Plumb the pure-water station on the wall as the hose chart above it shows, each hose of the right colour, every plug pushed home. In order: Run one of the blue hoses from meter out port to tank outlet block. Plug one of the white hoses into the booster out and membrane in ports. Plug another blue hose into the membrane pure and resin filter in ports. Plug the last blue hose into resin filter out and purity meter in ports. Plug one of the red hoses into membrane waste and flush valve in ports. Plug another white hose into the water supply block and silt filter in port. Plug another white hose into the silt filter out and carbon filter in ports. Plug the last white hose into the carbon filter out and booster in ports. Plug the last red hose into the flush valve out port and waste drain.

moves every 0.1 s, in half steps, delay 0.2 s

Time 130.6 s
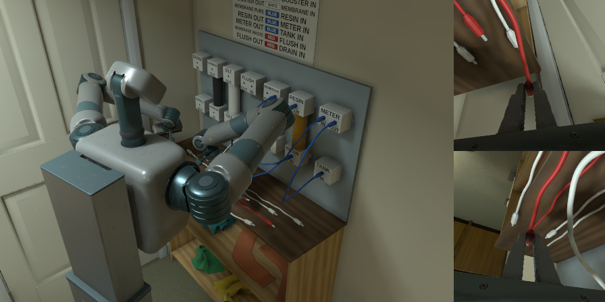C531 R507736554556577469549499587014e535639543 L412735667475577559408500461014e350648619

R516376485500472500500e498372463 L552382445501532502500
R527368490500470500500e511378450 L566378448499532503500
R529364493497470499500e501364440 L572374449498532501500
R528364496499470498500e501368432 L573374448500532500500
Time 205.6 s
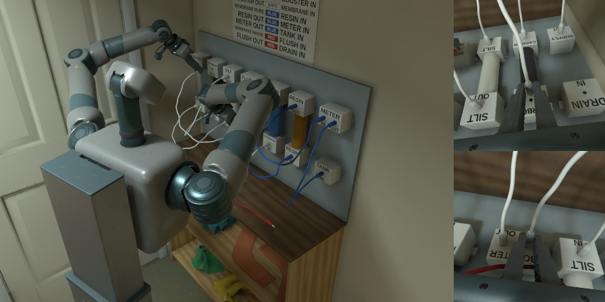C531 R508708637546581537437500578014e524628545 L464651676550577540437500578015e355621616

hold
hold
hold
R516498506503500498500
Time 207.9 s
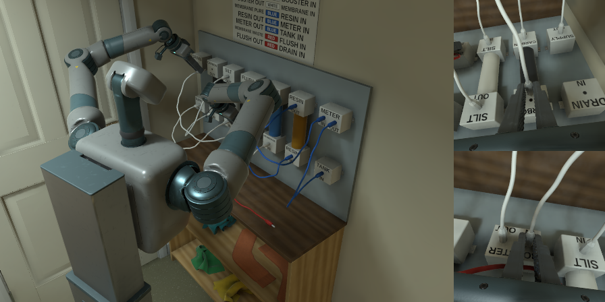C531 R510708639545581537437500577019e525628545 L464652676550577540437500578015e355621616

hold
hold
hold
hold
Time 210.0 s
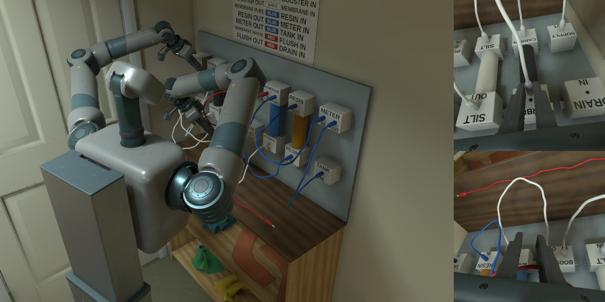C531 R482693596557581514477499597024e511610543 L467653678550576540437500578015e358622617

hold
hold
hold
R499498496
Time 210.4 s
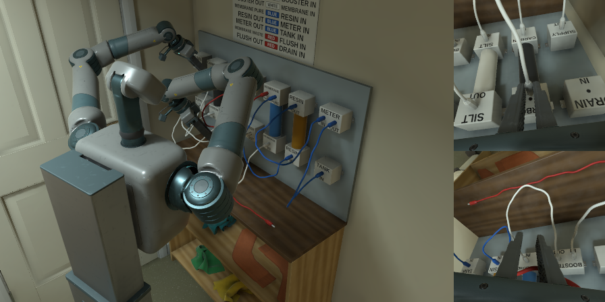C531 R480693593557581511482500598024e510610543 L468653679550576540437500578015e359622617

hold
L502496496
L502496496500502500500
L508496497
L513496498
L518496502500502500500
L520496506
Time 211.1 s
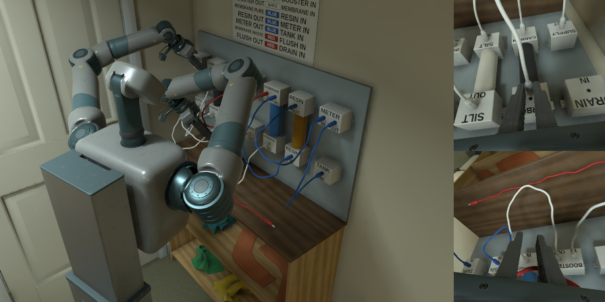C531 R480693593557581511482500598024e510610543 L468653679551576540438500578015e360622617

L521496510
L519496511502500499500
L518496510
L518496510
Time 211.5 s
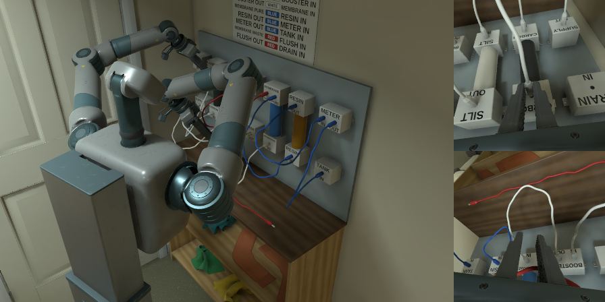C531 R480693593557581511482500598024e510610543 L471653681551577539439500579015e363622618

hold
hold
hold
L508498502
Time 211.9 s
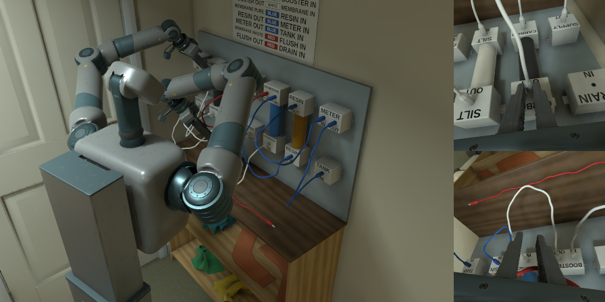C531 R480693593557581511482500598024e510610543 L473653682550577539438500579015e366621618

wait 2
L513498506
L517496508
L521496510504500495500
L525496512
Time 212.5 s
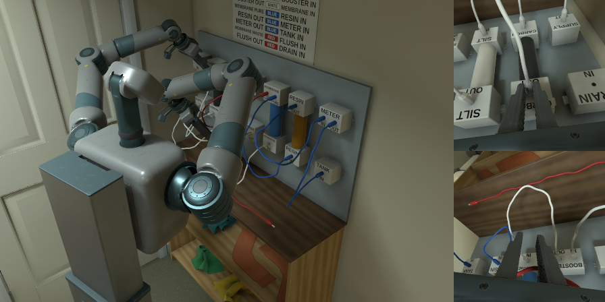C531 R480693593557581511482500598024e510610543 L473653682550577539438500579015e366621619

hold
L517496508503500498500
L508498502502502499500
L501500497
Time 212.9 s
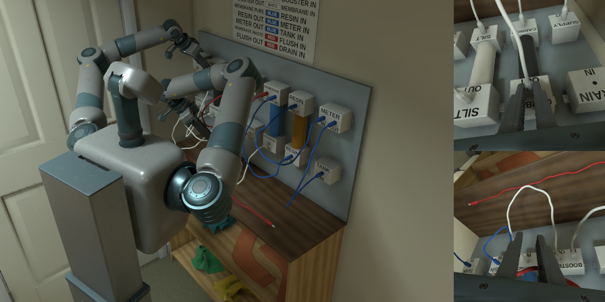C531 R480693593557581511482500598024e510610543 L474653683550577539438500579015e368621619

L499500496502500499500
L498500494
L498500494500500500500
L501500494
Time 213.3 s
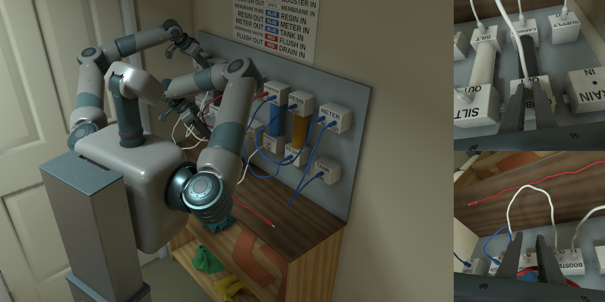C531 R480693593557581510482500598024e510610543 L474653683550577540438500579015e367621619

hold
hold
L502498496
L503498498500502500510
hold
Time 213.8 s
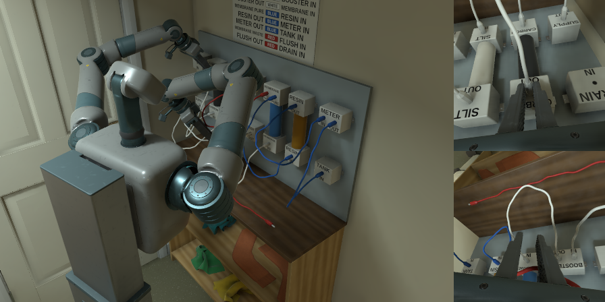C531 R480693593557581510482500598024e510610543 L474653683550577540438500578015e366621619

hold
hold
hold
hold
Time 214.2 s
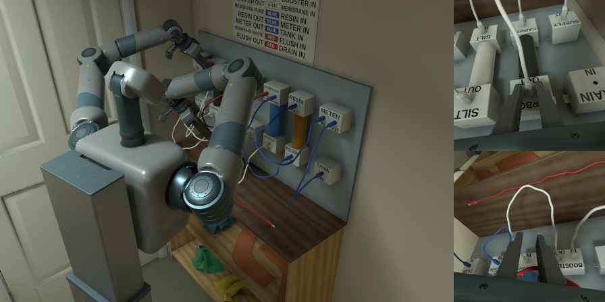C531 R480693593557581511482500598024e510610543 L474653683551577539439500579025e367622619

hold
L499496496
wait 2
L497486492
L491476489500498500500e499486496
R501502487500504500500 L475464480500494500500
R504506473500506500500 L454456470500490500497
R507514455500512500500 L425460458500482500500
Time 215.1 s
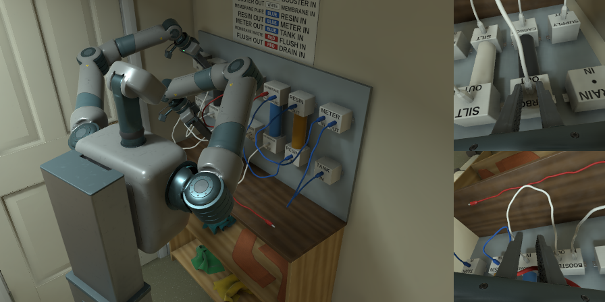C531 R480693593557581510482500598024e510610543 L473651682551577539438500579025e365620618

R509520437502518499497 L400470448500474500500
R510524424499524498500 L381480441500466500500
R510526417499526498500 L372486435500464500500e402504463
R510528412499526498500 L368488433498462501500e405506459
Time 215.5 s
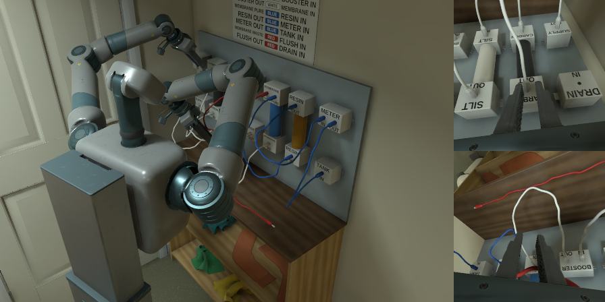C531 R481696587558581507489500599021e511610543 L461645676546576545430500572022e353619614

R510528412499526498500 L367492431498462501500
R510530412499526498500 L370498432499462503500
R512530416499528498500 L378508434499462503500
R516536418499528498500 L396534443498462501500
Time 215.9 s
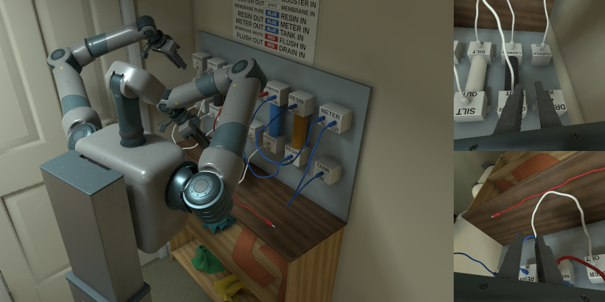C531 R483700573559581498503500600021e514611543 L440644666537576554417500556022e337621607

R521542419499528498500e516516502 L420562454498460501500
R527548420499528498500 L444598465498458501500
R531552423499530498500 L461622473498458501500e493530504
R532554424499530498500 L471636474498458501500e505528511
